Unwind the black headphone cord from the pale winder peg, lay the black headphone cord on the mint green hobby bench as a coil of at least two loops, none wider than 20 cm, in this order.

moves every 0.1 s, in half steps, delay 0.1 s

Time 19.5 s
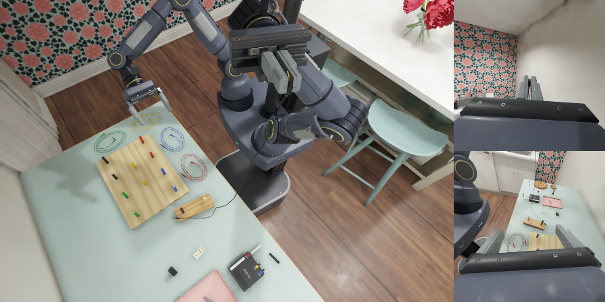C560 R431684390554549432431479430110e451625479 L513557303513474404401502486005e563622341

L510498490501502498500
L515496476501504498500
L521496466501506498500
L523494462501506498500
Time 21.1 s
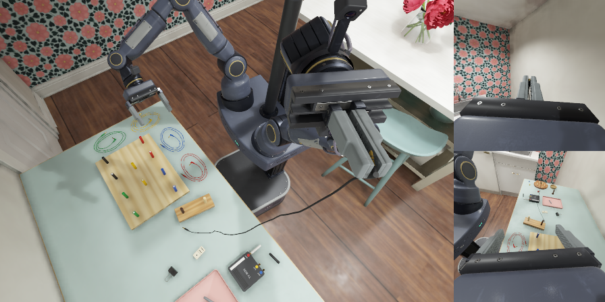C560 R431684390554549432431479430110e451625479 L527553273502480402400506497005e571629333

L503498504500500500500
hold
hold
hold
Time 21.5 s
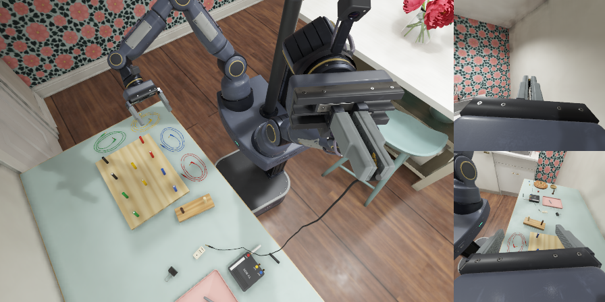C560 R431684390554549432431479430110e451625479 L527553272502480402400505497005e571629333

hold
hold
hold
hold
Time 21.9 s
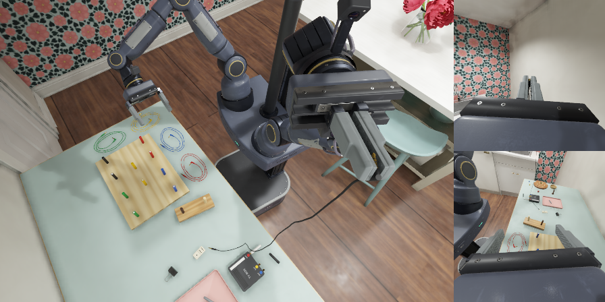C560 R431684390554549432431479430110e451625479 L527553273502480402400505497005e571629333

hold
hold
hold
hold
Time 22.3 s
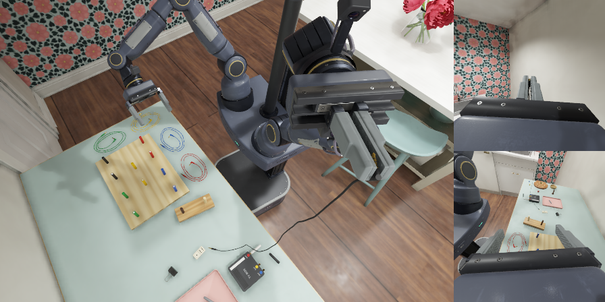C560 R431684390554549432431479430110e451625479 L527553273502480402400505497005e571629333

hold
hold
hold
hold
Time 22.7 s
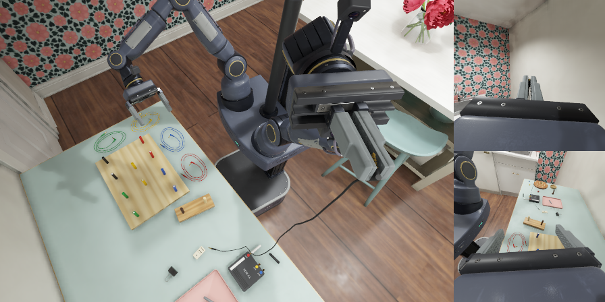C560 R431684390554549432431479430110e451625479 L527553273502480402400505497005e571629333

hold
hold
hold
hold
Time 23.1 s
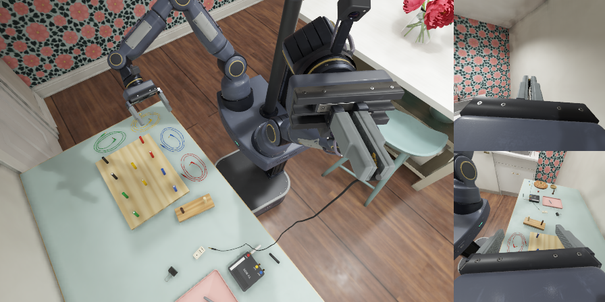C560 R431684390554549432431479430110e451625479 L527553273502480402400505497005e571629333

hold
hold
hold
hold
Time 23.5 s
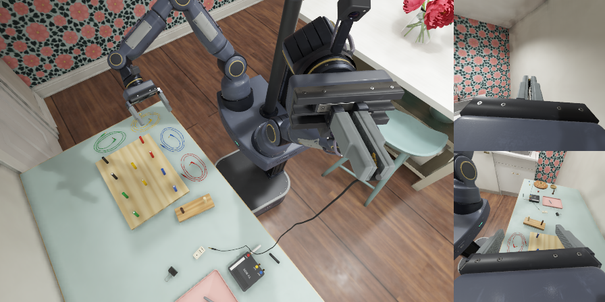C560 R431684390554549432431479430110e451625479 L527553273502480402400505497005e571629333

hold
hold
hold
hold
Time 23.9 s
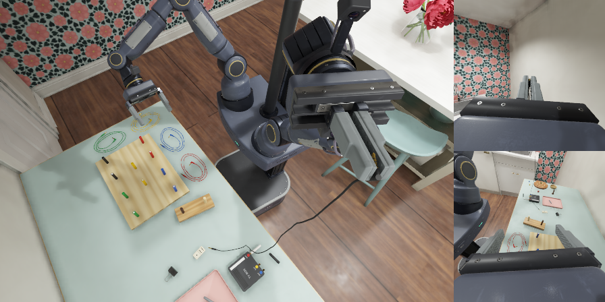C560 R431684390554549432431479430110e451625479 L527553273502480402400505497005e571629333

hold
hold
L498502545494488494500
L494506586488476489500
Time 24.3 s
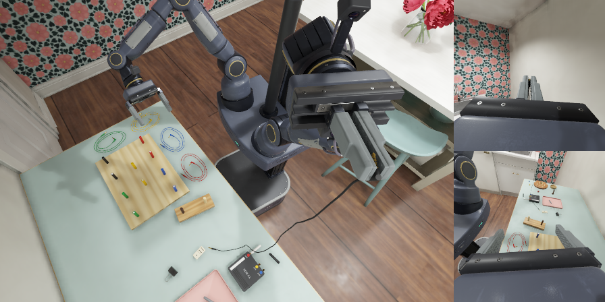C560 R431684390554549432431479430110e451625479 L527553273502480402400505497005e571629333

L491508607486470488500
L492508603488470489500
L491510595489472487500
L491512591489472487500
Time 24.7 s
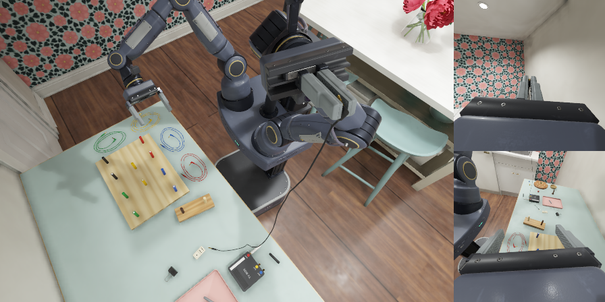C560 R431684390554549432431479430110e451625479 L525555295520469407404513475005e572626338

L491512586488474489500
L488514585488476489500
L486516575490480490500
L486518567490484490500
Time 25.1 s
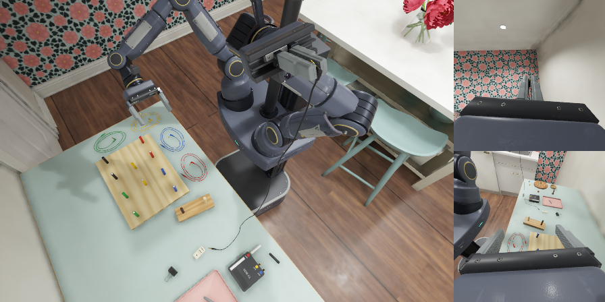C560 R431684390554549432431479430110e451625479 L523559313533458415412519456005e570621344

L484518558490488490500
L484520550491492491500
L480520541493498492500
L478520536492504493500
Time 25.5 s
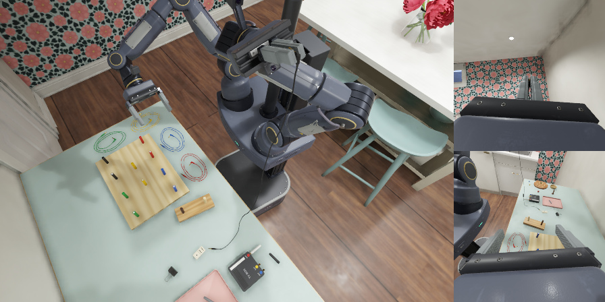C560 R431684390554549432431479430110e451625479 L519562323536450421417521449005e568619348

L475520529492512493500
L473520524494520494500
L473520517495526497500
L471522511495530497500
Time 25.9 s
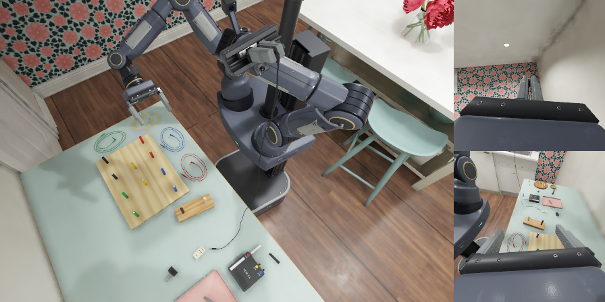C560 R431684390554549432431479430110e451625479 L513568330525444421413523457005e568619348

L468522508496534498500
L466522504498540499500
L465520501498542499500
L462520498500542500500
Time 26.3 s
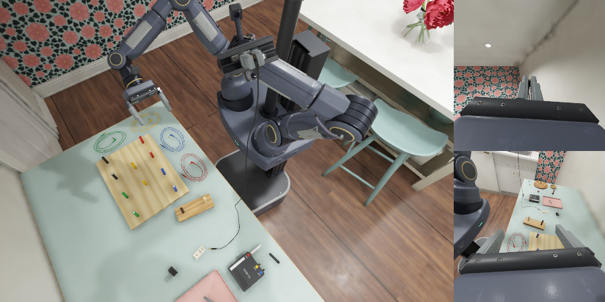C560 R431684390554549432431479430110e451625479 L506572332506442419405523477005e569623342

L462520495501542503500
L460520494501542503500
L460520494505538503500
L459520491509532505500e489518474
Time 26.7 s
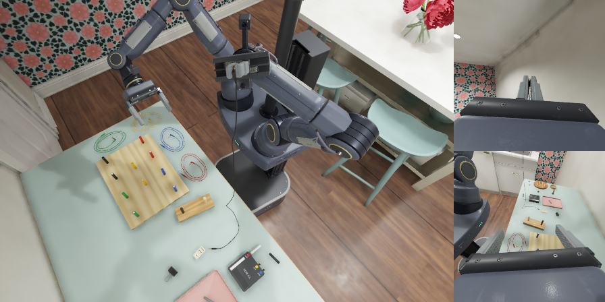C560 R431684390554549432431479430110e451625479 L497577331481442421403522508005e570629333

L457522490511526506500e487510482
L457522488511520506500
L460522485512516507500
L459520484516512509500
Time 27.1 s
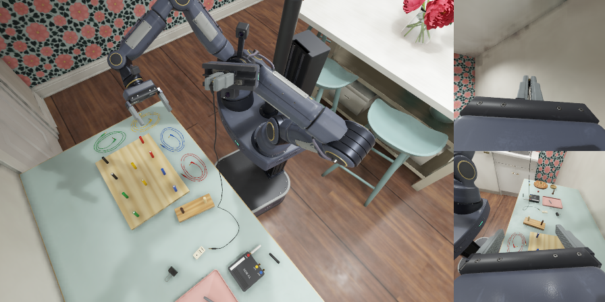C560 R431684390554549432431479430110e451625479 L488582328468447422405516528005e568631329

L460520481518506510500e490472531
L461522479519502508500e490464543
L465522476519498508500e486462550
L466522475520494509500e482456566
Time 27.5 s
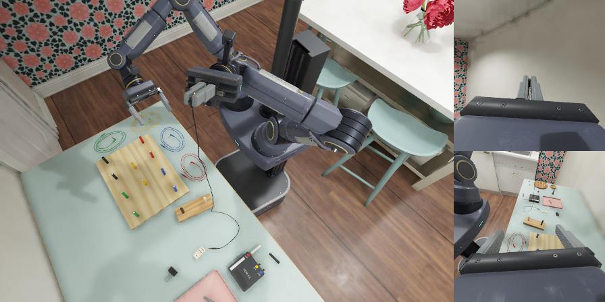C560 R431684390554549432431479430110e451625479 L477587323467456417406505535005e565626335

L470520472521490507500
L474518472519488506500
L482518467519486506500e479438680
L484518466521484507500
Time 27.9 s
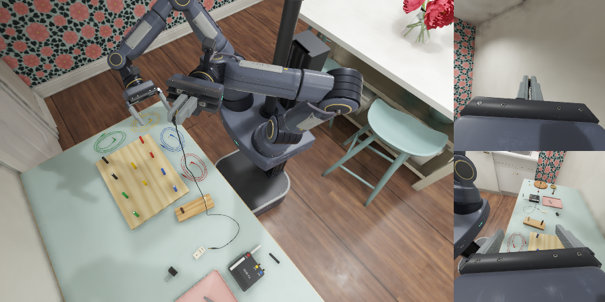C560 R431684390554549432431479430110e451625479 L470592316476466409404495527005e563615356

L481524460522482505500
L481526455522482505500
L487526454520482504500
L491526454519482503500
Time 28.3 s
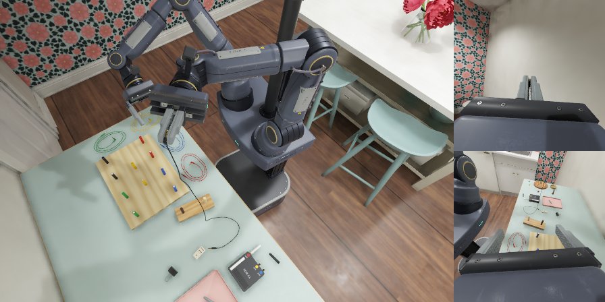C560 R430685390554549432431479430110e451625479 L466596307491480402402487512005e550609382

L495526451517482502500
L499524452514482503500
L503524454512484502500
L504524455511486504500
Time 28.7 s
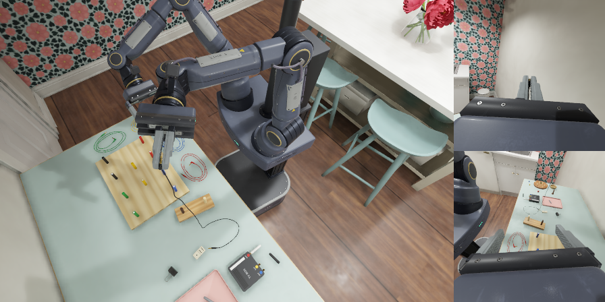C560 R430684390554549432431479430110e451625479 L465602297505492400401484497005e536610387

L508522456510488503500e464508483
L511522458507490504500
L516524459507490504500
L517524461506490506500
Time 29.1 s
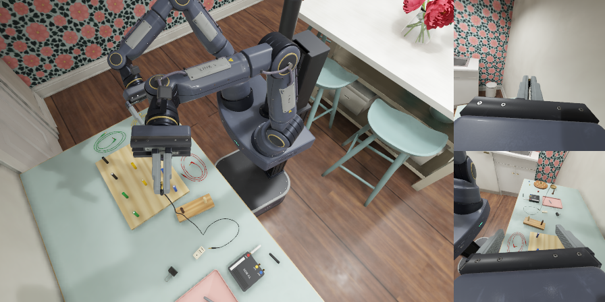C560 R430684390554549432431479430110e451625479 L466607287514499401403482487005e527612384

L519524465506490506500
L522522469505490507500e471510498
L524522472504490509500e472510501
L524522477503490511500e481506494
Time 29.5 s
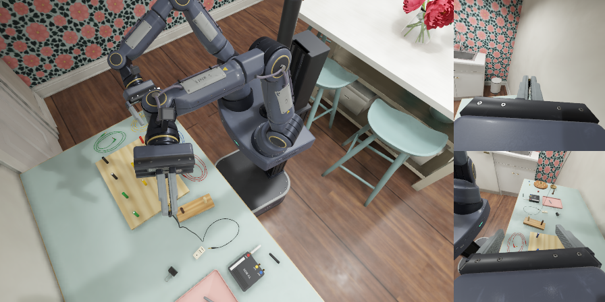C560 R431685390554549432431479430110e451625479 L469612280520503402404479479005e522613383

L530524478503488511500e488502489
L531524481504488514500e492502489
L534524484505488516500
L534524489504488518500
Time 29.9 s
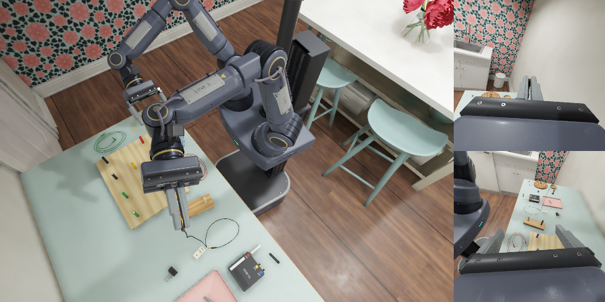C560 R430684390554549432431479430110e451624479 L475618275529509405409470470005e519614381

L536524492505488521500
L537524495505488523500
L538524498506488526500
L541524500506486531500
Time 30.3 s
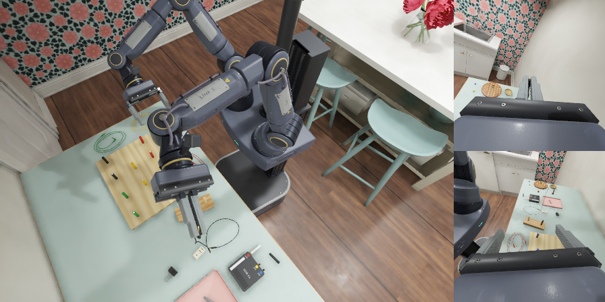C560 R431684390554549432431479430110e451625479 L482623273535517408418457461005e520614379

L544526503508486536500
L542526507508488539500e541490488
L543526510507488541500e549488486
L546526512508488543500e556490485
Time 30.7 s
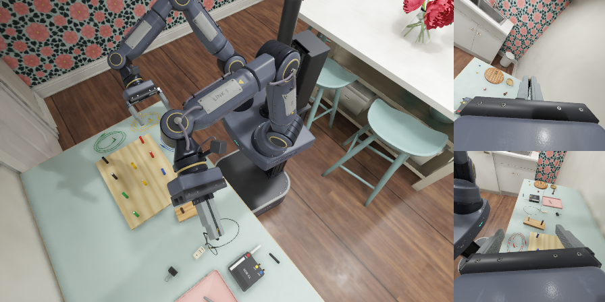C560 R430685390554549432431479430110e451625479 L490628274537530412434442452005e527612377

L546526516511486547500e565490485
L547526519511486547500e572492480
L546526521510484549500e583496473
L545526522510484549500
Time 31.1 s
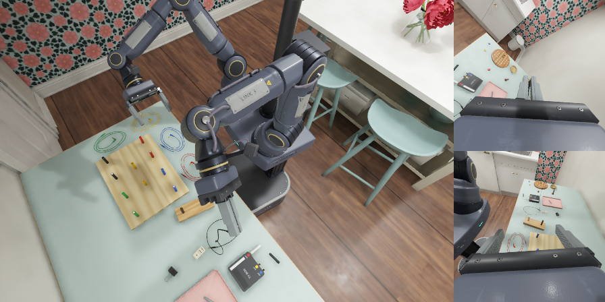C560 R431684390554549432431479430110e451625479 L500635277531551419466427441005e541610374

L539520521508486539500e587512454
L527518517508488527500e558512465
L519514515506490519500e527504497
L519512515505492516500e510496528
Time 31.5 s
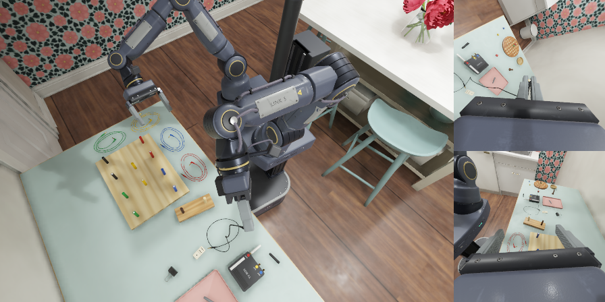C560 R431684390554549432431479430110e451625479 L507640280523563426492425434005e559611365

L520508518504492518500e500492550
L527514522506488526500
L534522530509482537500
L537524536509478542500
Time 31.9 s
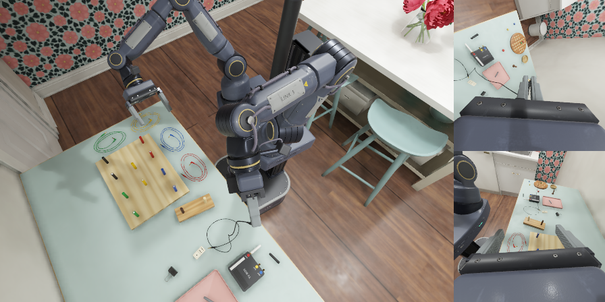C560 R430684390554549432431479430110e451625479 L511643284518569430510428431005e560610374

L533526539507476541500
L528528540507476538500
L525526539508476536500
L518514526505484523500
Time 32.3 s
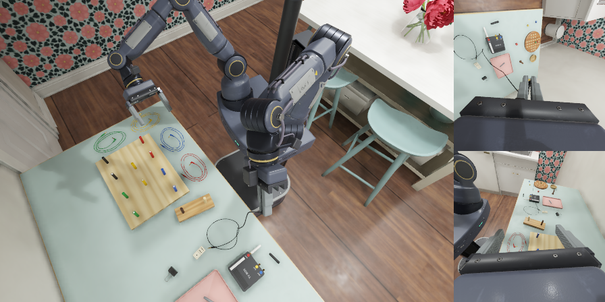C560 R431684390554549432431479430110e451625479 L518649292507577437542440432005e561610390

hold
L504500502
L502500501
hold
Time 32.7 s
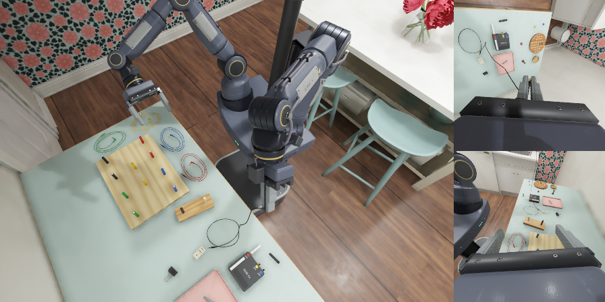C560 R430685390554549432431479430110e451625479 L519651294505579439549445433005e562611394

L506504510502496508500
L511516526507484524500
L513524539509474537500
L512526545514470542500
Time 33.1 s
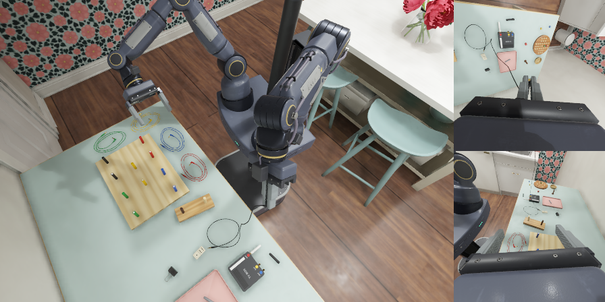C560 R431684390554549432431479430110e451625479 L520653298500581441561453436005e562611397

L508526548516468541500
L505528549519466540500
L500526546520464538500
L496526545522460539500e489508533
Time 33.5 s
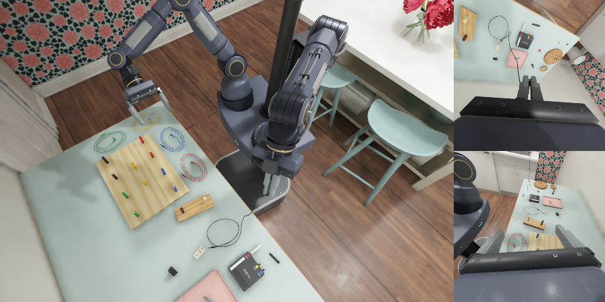C560 R430684390554549432431479430110e451625479 L521659308488586450585483450005e564613406

L494524545524460536500
L489526544526460535500
L487526541527458533500
L484526537527456531500
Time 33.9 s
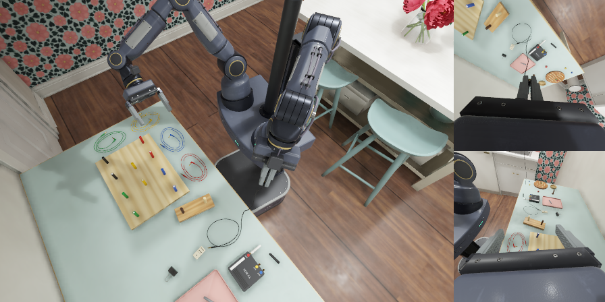C560 R430684390554549432431479430110e451625479 L519665317478590461597514478005e562615412

L480524537527456531500
L476524532527456531500
L473524529529456530500
L469524524529458527500e475498504
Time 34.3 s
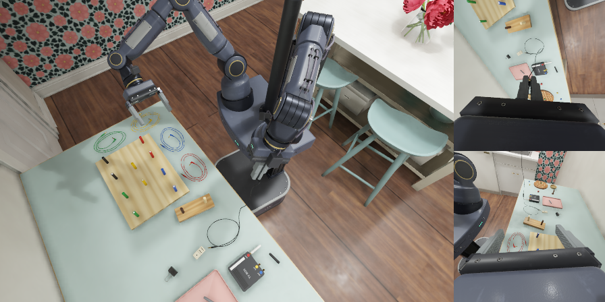C560 R430684390554549432431479430110e451625479 L514670324469591471592536515005e558616415

L466524520529458527500e474498502
L464524517528458529500e479498497
L463524514529460530500e484496491
L461524508529462530500
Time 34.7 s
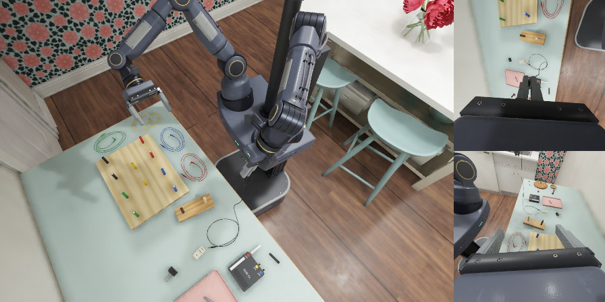C560 R430685390554549432431479430110e451625479 L507675328460589478576545547005e553615415

L460524503528464531500
L456524501530466532500
L456524497533466532500
L455524494535466533500
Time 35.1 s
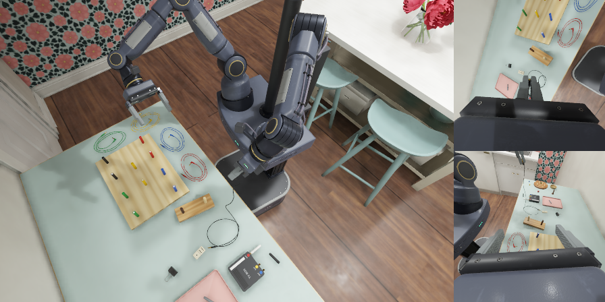C560 R430684390554549432431479430110e451625479 L497680329446583485548545575005e552613411

L455524491538468535500
L457522488539470533500e511486431
L456524485542470532500e513488418
L456524480542472532500e520492409
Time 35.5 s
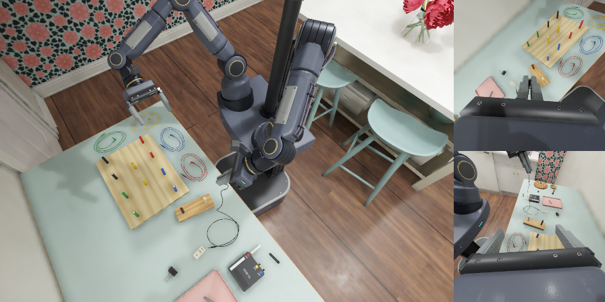C560 R431684390554549432431479430110e451625479 L486686327428569493515525596005e553610397

L455524478543472530500e527498396
L455524473544472528500
L456526472543474526500
L460526469543474521500
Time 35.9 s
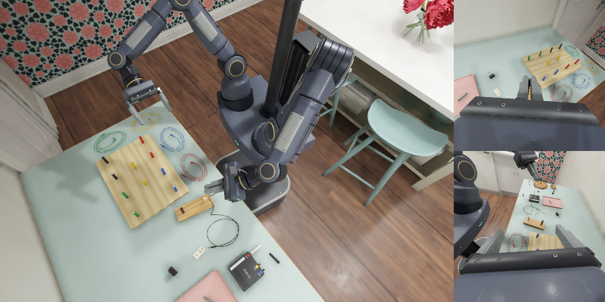C560 R431684390554549432431479430110e451625479 L476692322416554498492492599005e559610376

L463524468542472519500
L464526466543472517500
L467526464541472513500
L471526461540470510500
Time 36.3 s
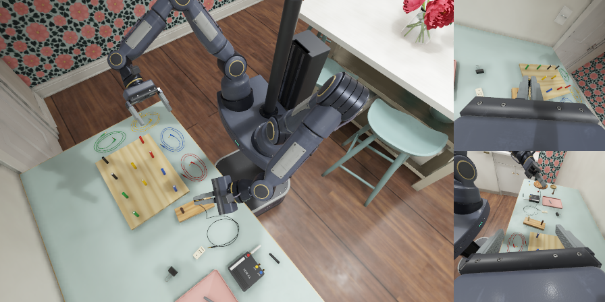C560 R431684390554549432431479430110e451625479 L467698314410544496476458588005e563616353

L475526463537468507500
L480526462536466506500
L483526461535464503500
L490528460535462503500
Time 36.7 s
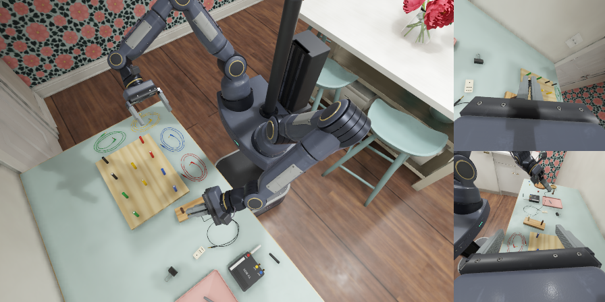C560 R431684390554549432431479430110e451625479 L461705305410542486460435564005e564623339

L496528461534462500500
L503528461530462498500
L507528463530460500500
L511530463530458500500
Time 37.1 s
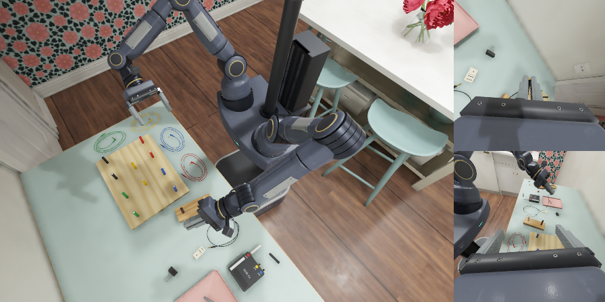C560 R431684390554549432431479430110e451625479 L460710298415546475447424537005e561627332

L517528464530460500500
L524528465527460501500
L527528467528460504500e467494502
L529528468527462505500e467496502
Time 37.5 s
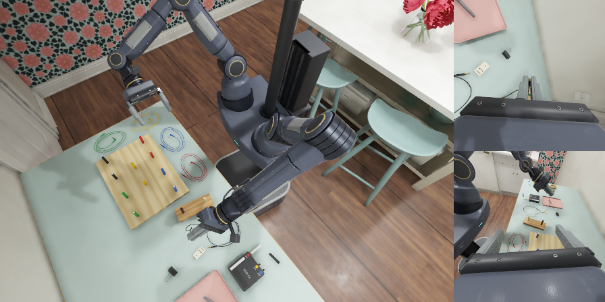C560 R431684390554549432431479430110e451625479 L464718289426554460442419498005e555627332

L531526472526464507500e474498502
L534528475526466510500e479500500
L537528479530468512500e486502497
L537528482530468512500e492504493
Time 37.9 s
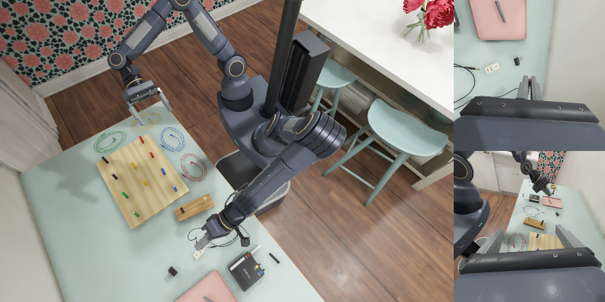C560 R431685390554549432431479430110e451625479 L470724283434558453452419467005e550626332

L538528484530470512500e498506492
L538528489530472512500e503508490
L539528492532474513500e513510489
L539528496533474514500
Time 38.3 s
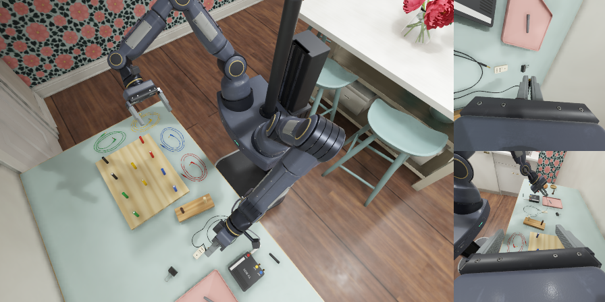C560 R431684390554549432431479430110e451625479 L478731279439564453469426440005e549627331

L539528499533474514500
L538528502533474514500
L536528506533476514500
L535528508535476515500
